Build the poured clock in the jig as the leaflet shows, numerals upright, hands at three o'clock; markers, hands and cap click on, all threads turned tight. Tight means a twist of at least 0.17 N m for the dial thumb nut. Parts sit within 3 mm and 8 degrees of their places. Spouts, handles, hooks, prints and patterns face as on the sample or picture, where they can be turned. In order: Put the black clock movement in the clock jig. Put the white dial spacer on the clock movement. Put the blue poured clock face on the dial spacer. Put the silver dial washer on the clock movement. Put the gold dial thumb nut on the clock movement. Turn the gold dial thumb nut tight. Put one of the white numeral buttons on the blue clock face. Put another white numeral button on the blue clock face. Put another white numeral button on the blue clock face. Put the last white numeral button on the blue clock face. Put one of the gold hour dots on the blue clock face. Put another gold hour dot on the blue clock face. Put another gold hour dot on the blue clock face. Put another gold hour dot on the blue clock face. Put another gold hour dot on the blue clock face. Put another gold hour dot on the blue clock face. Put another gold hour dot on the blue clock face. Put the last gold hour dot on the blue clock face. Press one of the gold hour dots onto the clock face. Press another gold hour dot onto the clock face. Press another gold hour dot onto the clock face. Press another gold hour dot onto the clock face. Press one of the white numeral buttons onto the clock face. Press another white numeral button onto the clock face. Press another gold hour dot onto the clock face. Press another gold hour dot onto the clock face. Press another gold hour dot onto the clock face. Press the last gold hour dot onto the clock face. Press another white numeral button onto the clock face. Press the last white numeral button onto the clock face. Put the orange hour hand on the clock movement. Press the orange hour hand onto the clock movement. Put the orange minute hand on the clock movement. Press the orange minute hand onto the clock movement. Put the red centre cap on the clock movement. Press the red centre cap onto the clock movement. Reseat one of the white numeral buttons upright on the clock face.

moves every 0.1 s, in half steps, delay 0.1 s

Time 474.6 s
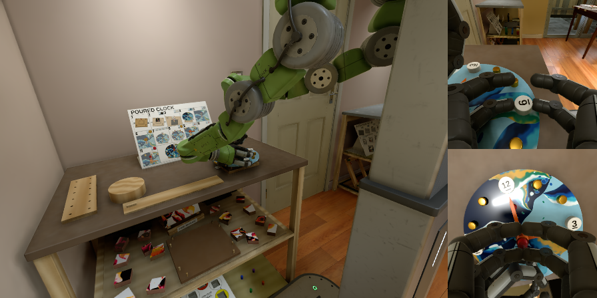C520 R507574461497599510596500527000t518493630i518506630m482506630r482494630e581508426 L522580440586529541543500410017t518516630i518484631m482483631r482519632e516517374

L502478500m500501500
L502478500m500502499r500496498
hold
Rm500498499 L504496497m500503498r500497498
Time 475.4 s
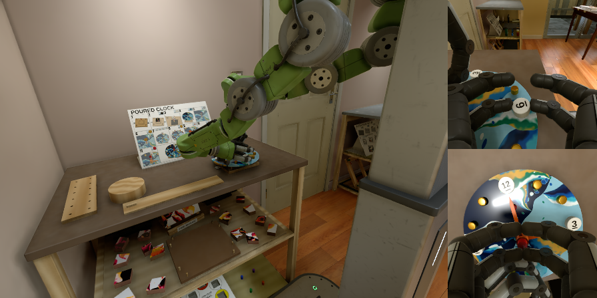C520 R507574461497599510596500527000t518493630i518506630m482506630r482494630e581508426 L522576440586529541543500410017t518516630i518483631m482481631r482516631e518516373

L504498497m500505498
L505496495m500505498
L507496495
Lm500505498
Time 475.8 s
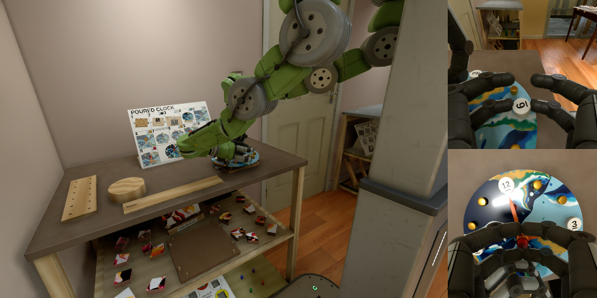C520 R507574461497599510596500527000t518493630i518506630m482506630r482494630e581508426 L522576440586529541543500410017t518516630i518483631m482482631r482517631e518516373

Lm500505498
hold
Lm500505498
L502502498502504502500m500506498
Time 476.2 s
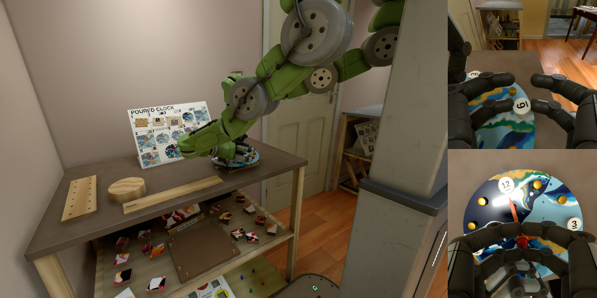C520 R507574461497599510596500527000t518493630i518506630m482506630r482494630e581508426 L523575440587529541543500410017t518516631i518483631m482483631r482517631e519516372

L502504498507512503500
L504506497509520505500
L502508498511522504500
L502508498511520504500r500495498
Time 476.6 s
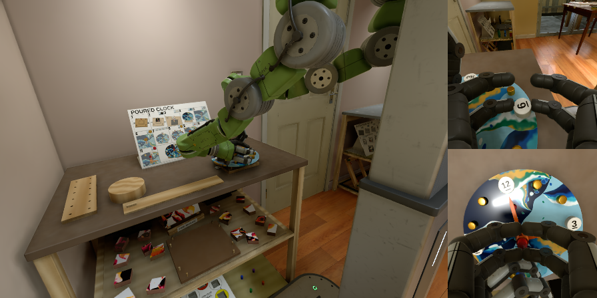C520 R507574461497599510596500527000t518493630i518506630m482506630r482494630e581508426 L523577439590529533533505406017t518516631i518483631m482483631r482518631e516516375

L502508498507512503500
L504510497502506502500
L504512499
L504508499r500494498
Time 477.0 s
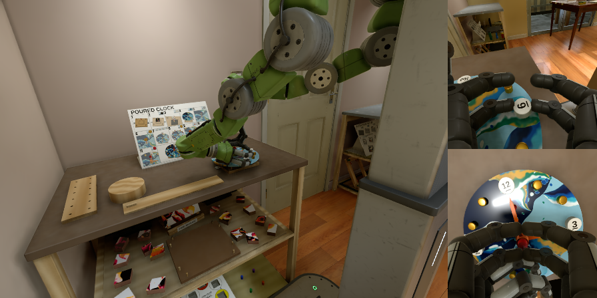C520 R507575461497599510596500527000t518493630i518506630m482506630r482494630e581508426 L523579439592529527525510404017t518516631i518483631m482483631r482518631e513516379

hold
L502500500
Lm500505497
Rr500501499
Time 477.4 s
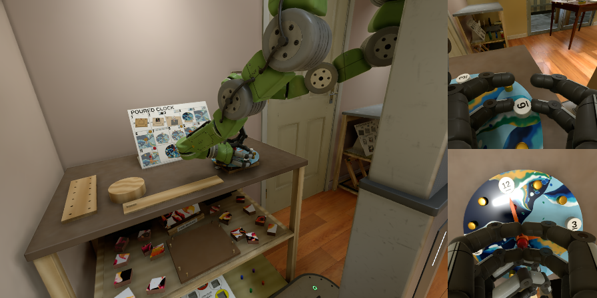C520 R507574461497599510596500527000t518493630i518506630m482506630r482494630e581508426 L523580439592529527525510404017t518516631i518483631m482483631r482517631e512516380

Lt500505500i500495500m500499498r500499498
Lt500506500i500494500m500497498r500501498
Lm500497498r500502498
Lm500497499r500503499
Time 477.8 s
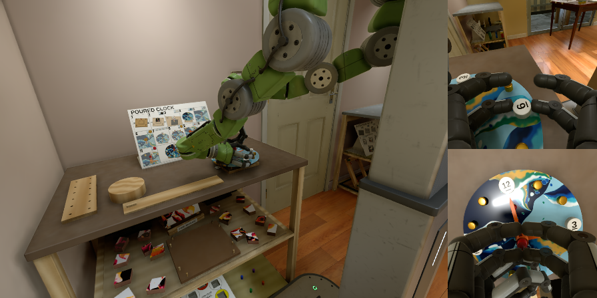C520 R507574461497599510596500527000t518493630i518506630m482506630r482493630e581508426 L523580439592529527525510404026t518521631i518479631m482481629r482518630e512516380

Lm500497501
Lm500497502r500503501
L502494498
Rr500502499 L502486498
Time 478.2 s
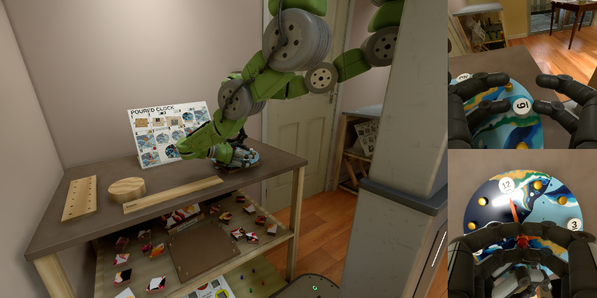C520 R507574461497599510596500527000t518493630i518506630m482506630r482493630e581508426 L523580439592529527525510404029t518522631i518478631m482478630r482521629e512516380

L502484500496494499500r500501501
L502486502491486497500
L502490502489482496500
L500492500489482496500
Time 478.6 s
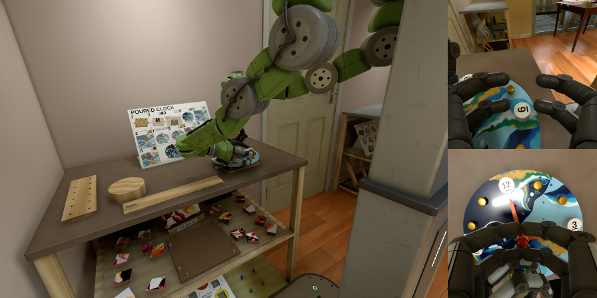C520 R507575461497599510596500527000t518493630i518506630m482506630r482493630e581508426 L523577439591529531530507405029t518522631i518477631m482477630r482522630e514515377

L500494500491486497500
L502496500496492499500
hold
Rr500503499
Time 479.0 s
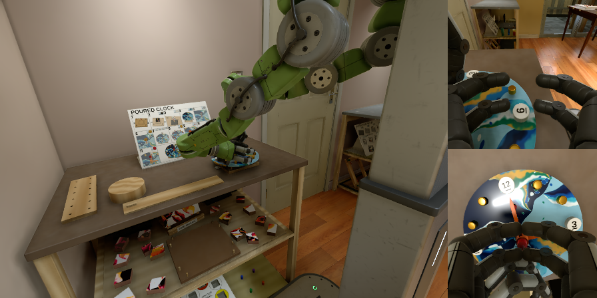C520 R507574461497599510596500527000t518493630i518506630m482506630r482493630e581508426 L523576439588530538540500408029t518522631i518477631m482477630r482522630e517515374

Lt500495500i500505500m500505500r500495500
L502498500
Li500505500r500495500
Lt500497500i500505500m500505500r500495500
Li500505500m500505500r500495500
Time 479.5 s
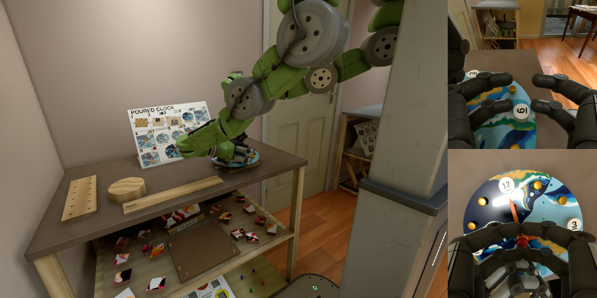C520 R507574461497599510596500527000t518493630i518506630m482506630r482493630e581508426 L523576439588529538540500408021t518518630i518481631m482481630r482519630e517515374

Lt500498500i500505500r500495500
Lt500497500i500505500m500505500r500495500
Lt500496500i500504500m500505500r500496500
Lt500496500
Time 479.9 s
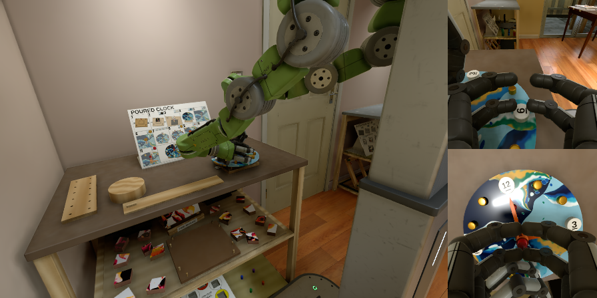C520 R507574461497599510596500527000t518493630i518506630m482506630r482493630e581508426 L523576439588529538540500408012t518515631i518487631m482487630r482513631e517515374

Lt500496500m500502500
Lt500497498i500506497m500505497r500494497
Lt500499500i500501500m500500501r500499500
Lt500499500
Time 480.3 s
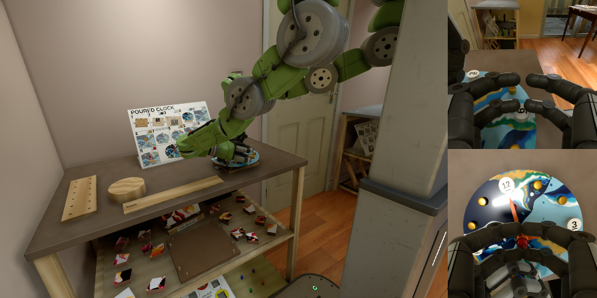C520 R507574461497599510596500527000t518493630i518506630m482506630r482493630e581508426 L523576439588529538540500408004t518510630i518490631m482491630r482509630e517515374

Lr500502501
Lm500499500
Li500499500
hold
L502502500
L502506500
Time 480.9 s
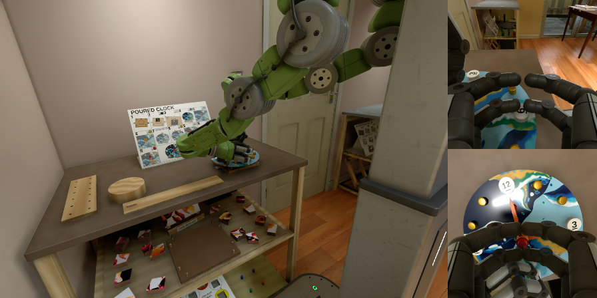C520 R507574461497599510596500527000t518493630i518506630m482506630r482493630e581508426 L523576439588529538540500408003t518510630i518490631m482490630r482509630e517515374

L502508500
L502506500
L502504500
hold
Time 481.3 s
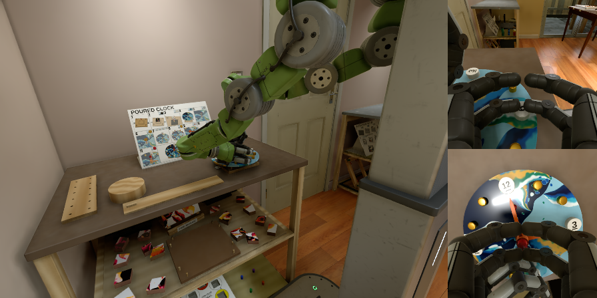C520 R507574461497599510596500527000t518493630i518506630m482506630r482493630e581508426 L522578439588529538540500408003t518510630i518490631m482490630r482509630e516516375

L504502499500498500500
L502502500500492500500m500499501r500500501
L502502498500486500500
L502502498500484500500
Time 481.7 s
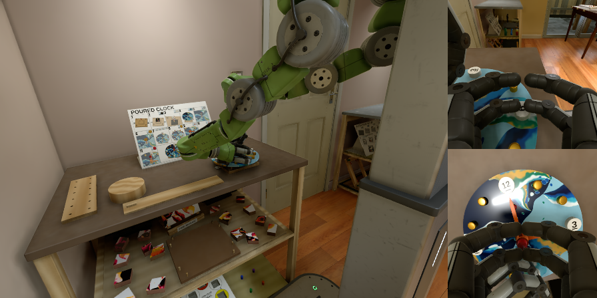C520 R507574461497599510596500527000t518493630i518506630m482506630r482493630e581508426 L522578440586529541543500410003t518510630i518490631m482491630r482510630e517516374

L504502499500488500500
hold
hold
Lr500501501
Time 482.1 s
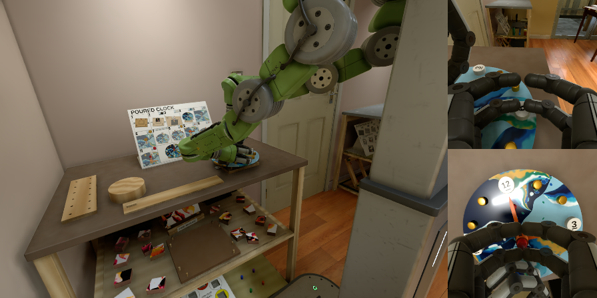C520 R507574461497599510596500527000t518493630i518506630m482506630r482493630e581508426 L522578440583530547550500413003t518510630i518490631m482491630r482509631e521517370

Rr500502499
R504502501
R504508501
R504514501 Lr500501500
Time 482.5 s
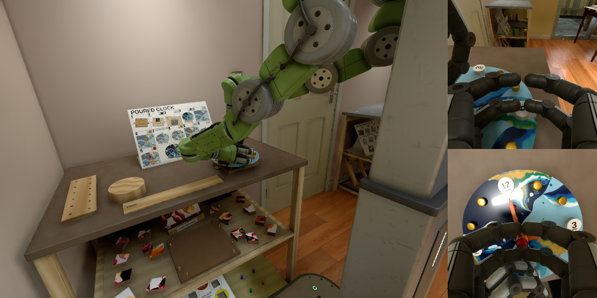C520 R507575461497599510596500527000t518493630i518506630m482506630r482493630e581508426 L522578440583530547550500413003t518510630i518490631m482491630r482510631e521517370

R504516499 Lm500498501
R504520499r500502499 L504504497
R506526499m500498499 L504506499
R508526499 L504508499
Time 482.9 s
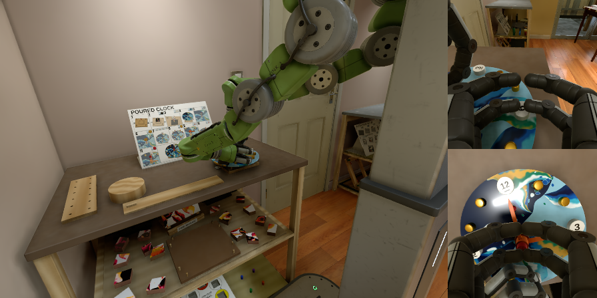C520 R507577461496599510596501527000t518493630i518506630m482507628r482494628e581509426 L522578440583530548550501413003t518510630i518490631m482490630r482510630e521517370

Rr500501501 L504510499
R508524499r500501502 Lr500501501
L502510500498500498500
hold
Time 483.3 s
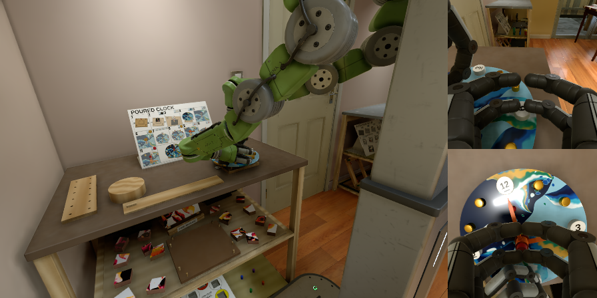C520 R507577461496599510596502527000t518493630i518506630m482507627r482494627e580509427 L522578440583530548550501413003t518510630i518490631m482491630r482510630e520517371

Lm500498502r500500502
L504510497
L504514497
L504520499
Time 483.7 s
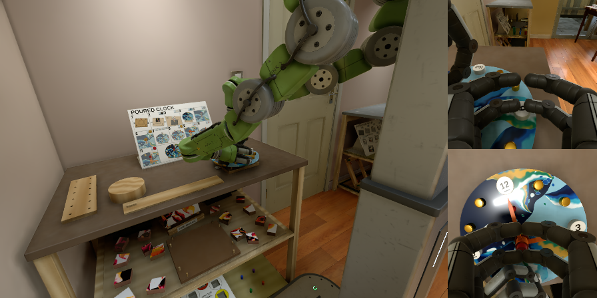C520 R507577461496599509596502527000t518493630i518506630m482507627r482494627e580509427 L522578440583530548550500413003t518510630i518490631m482491630r482510630e520517371

L506524501
L506530499m500497502
Lm500496502
hold
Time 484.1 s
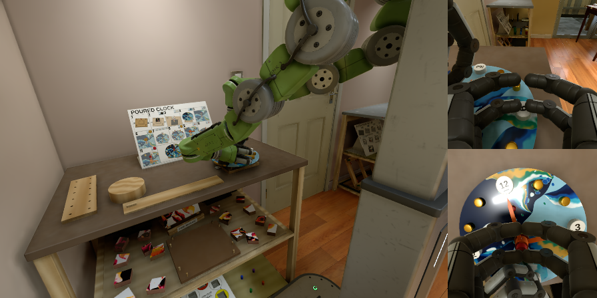C520 R507577461495599510596502527000t518493630i518506630m482506627r482493627e580509427 L522578440582530548550501414003t518510630i518490631m482492630r482511630e520517371

Lm500495503
Rm500499502
Lr500498502
Lm500494504r500498503
Lr500497503
L506522497
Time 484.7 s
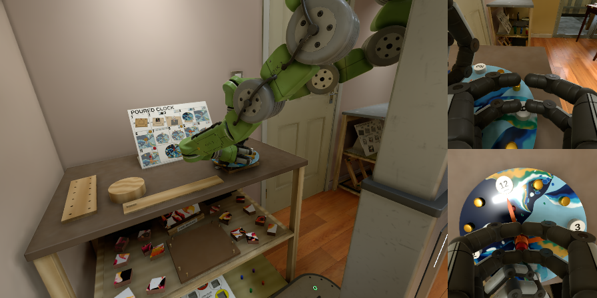C520 R507577461495599510596502527000t518493630i518506630m482506627r482493627e580509427 L522578440582530548551501414003t518510630i518490631m482492630r482511630e520517371

L504514497
L504510499m500494503
L504504499m500495503
L504504499502506498500
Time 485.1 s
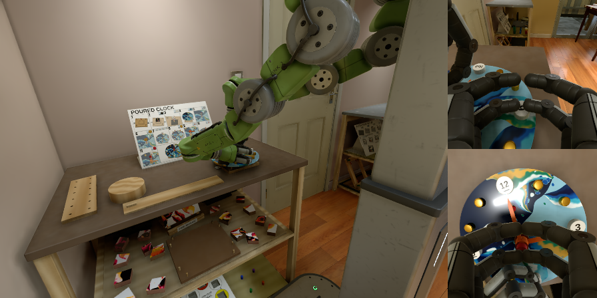C520 R507577461496599509596502527000t518493630i518506630m482506627r482494627e580509427 L522578440582531548550500414003t518510630i518490631m482490631r482509631e521517370

L502504502502512498500
L502504502500516498500r500501501
L502504502500518500500m500497502r500502500
L504504501500512500500
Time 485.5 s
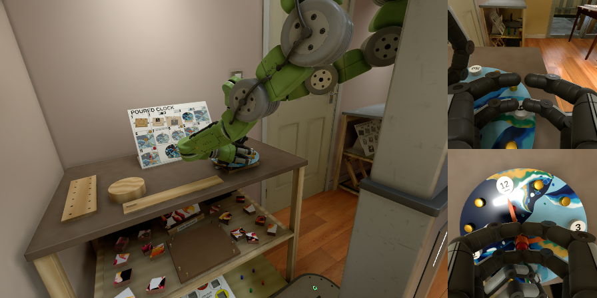C520 R507577461496599509596501527000t518493630i518506630m482507627r482494626e580509427 L522578439585530543545500411003t518510630i518490631m482488632r482508632e518516373

Lm500499501
Lr500502500
hold
Rm500499502 Lm500500501r500502499
R508512499 L502496500m500501500
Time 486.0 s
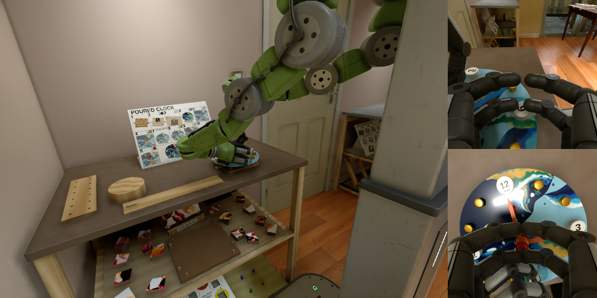C520 R507577461496599509596501527000t518493630i518506630m482507627r482494626e581509427 L523578439588530538539500408003t518510630i518490631m482488632r482509631e516516375

R506500499 L502486498t500502500i500498500m500498500r500503499
R504488499r500501502 L495474495t500508500i500492500m500493499r500508500
R504474501r500500501 L490466487498498502500t500514502i500487500m500488499r500512500
R512458510t500497500i500502500m500503501r500497501 L485462482499496504500t500511501m500490499
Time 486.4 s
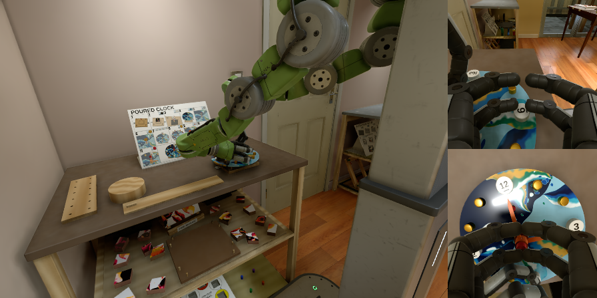C520 R507576461497600509596500527000t518493630i518506630m482507629r482493629e581509426 L522575439588530537539500408008t518512630i518488631m482487632r482513630e517515374

R524450523t500489501i500511501m500511501r500489501 L479462481499496506500t501500500i500499500m500501499r500500501
R533450531t500484501i500517501m500517501r500483501 L471462484497496507500t500501499i500498500m500499499r500502500
R540456535t500498501i500504501m500503501r500497501 L466464489497494507500t500506500i500493500m500494500r500506500
R548464535498500498500t500498500i500504500m500503500r500497500 L463466493497494507500t500514501i500486501m500486501r500514501
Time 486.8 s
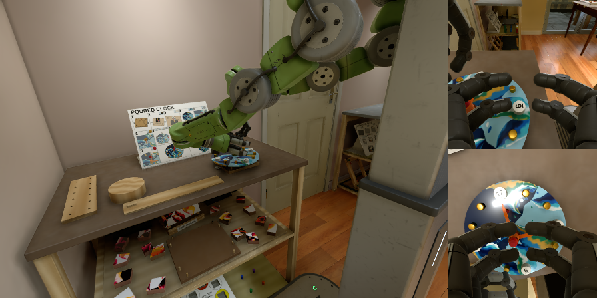C520 R511566466496599510596501527015t518484631i518514631m482515630r482485630e584507427 L517567436585534540543500410023t519519631i518480631m482480631r482520631e519510370

R557472532t500496500i500505500m500505500r500495500 L461468494497494507500t500515506i500483508m500483508r500517508
R561476527t500487500i500513500m500512500r500488500 L467474495497494507500t500511507i500488508
R562476525498500498500t500484501i500517502m500516502r500483502 L477480495497496505500m500493506
R562476525t500485507i500517508m500517508r500483508 L490488498
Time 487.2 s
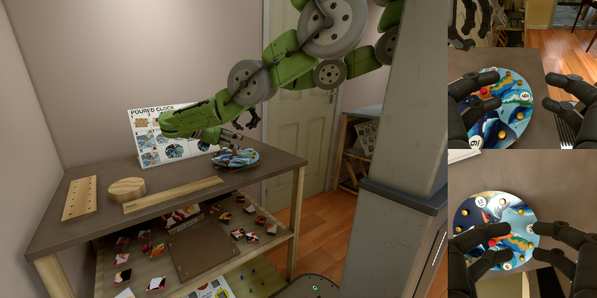C520 R522560473497600509596501527028t518478631i518522631m482522631r482478631e591505428 L508560434581540543547500412056t518536636i518464637m482464637r482536637e518506370

R562478525498500498500t500490507i500511507m500511507r500489507 L498496498
R552482523m500506505r500494505
R537486517498500498500
R519494507 Lt500501500
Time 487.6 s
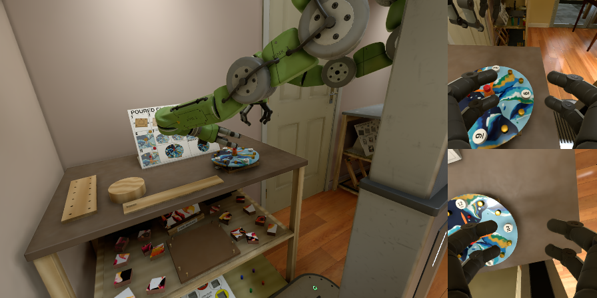C520 R535555478497600507596501527060t518462638i518538638m482538638r482462638e597504427 L506559434580541543548499412060t518537639i518462639m482462639r482539639e517506370

R509498503
hold
hold
L515510504500502500500t500498498i500502497m500502497r500497497
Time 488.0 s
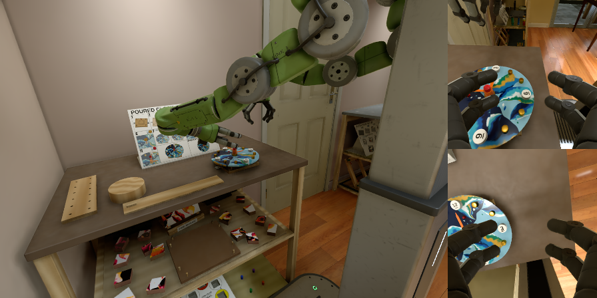C520 R537554480498600506596501527060t518463639i518538638m482538638r482462638e598504428 L506559434580541543548499412060t518538639i518462639m482462639r482539639e517506370

L529522508502504500500t500493493i500508492m500508492r500492492
L540530512502506500500t500488492i500512492m500512492r500488492
L546536513502506498500i500511495m500511495r500489495
L548538513502506498500i500508498m500508498r500492498
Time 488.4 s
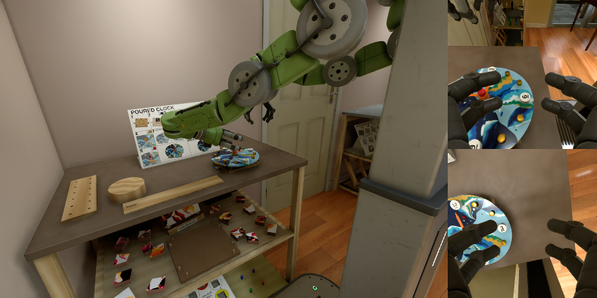C520 R537554480498600506596500527060t518462638i518538638m482538638r482462638e598504428 L511563436582540541545500411046t518531633i518469633m482469632r482531632e519508370

L546538513502506498500
L540536510500506500500t500498500
L529536508500504500500t500500502
Re500498500 L517534504t500497500e497522507
